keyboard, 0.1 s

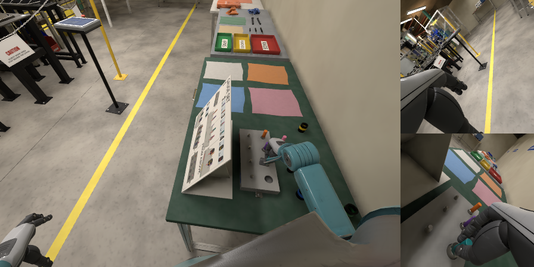R 270 572 372, 1 100 6, 16 -6 99, 5, tips 16 35 124, 22 54 125, 3 57 125. L -416 540 89, -9 98 18, 43 20 -88, 96, tips 15 12 123, 21 -106 124, 4 -106 125. Base. Head -20 49. Camera 1492, 0 75 66, 100 0 0

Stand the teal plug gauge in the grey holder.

R> f2 x5
